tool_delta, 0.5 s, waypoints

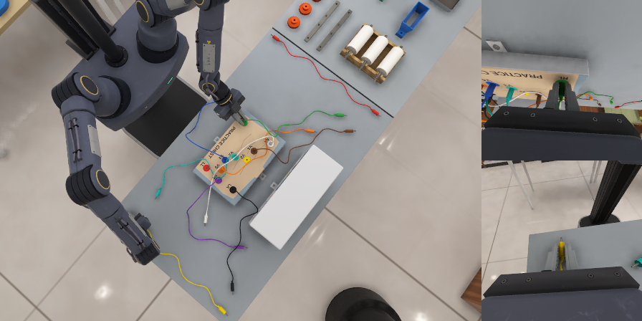R -446 1255 -21, -56 65 52, 68 0 73, 12. L -1 1211 344, 50 76 -41, 64 0 77, 11. Base. Camera 2131, -1 99 15, 100 1 0

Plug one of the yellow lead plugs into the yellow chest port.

R500500500500500500488 L501500502500502500489 B500500500
